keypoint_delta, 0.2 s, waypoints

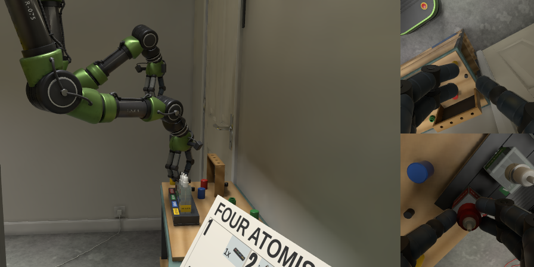R -54 338 1176, 0 100 0, -60 0 -80, 20, tips 0 -19 145, 12 17 146, -12 19 146. L -166 110 1420, 0 100 0, 44 0 90, 17, tips 0 18 145, 12 -17 147, -12 -16 146. Base. Camera 1251, 0 16 99, 100 -3 0

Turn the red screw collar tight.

R500500500499500508502500492t500498500i500504501m500502500 L500500500502500504498500496t500499500i500501500m500500500 B500500500
